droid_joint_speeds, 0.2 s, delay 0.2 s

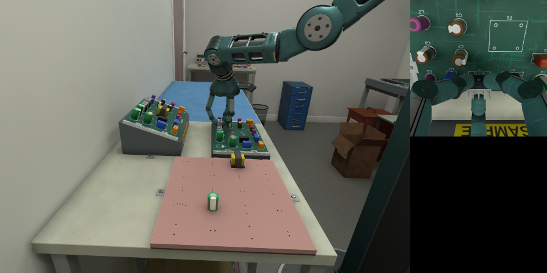R joints 53 38 46 -39 -86 -84, 323 -440 830, 2 -1 -100, 82 57 2, 18, tips 0 -15 153, 14 8 152, -18 10 153. Torso joints 735. Base. Camera 696 234 1100, -38 -83 -40, -91 41 3

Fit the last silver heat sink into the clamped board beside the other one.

[0.00, 0.00, 0.00, 0.00, 0.00, 0.00, 0.98, 0.000, 0.000, 0.000, 0.000, 0.000, 0.000, 0.005, 0.000, 0.000, 0.000, 0.000, 0.000, 0.00]
